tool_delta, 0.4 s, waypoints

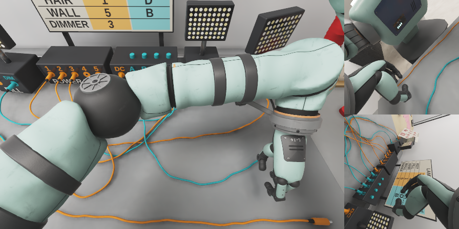R -2 102 362, 21 82 53, -93 0 37, 8, tips 15 24 91, 15 55 91, 5 36 62. L 179 329 100, 0 100 0, 1 0 100, 10, tips 15 -23 91, 15 -56 92, 5 -36 62. Base. Head 0 34. Camera 1204, 0 79 61, 100 0 0

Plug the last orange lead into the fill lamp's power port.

R500499500500500500501t500500500i500500500m500500500 L499500500500500500501t500500500m500500500 B455406501 E499499
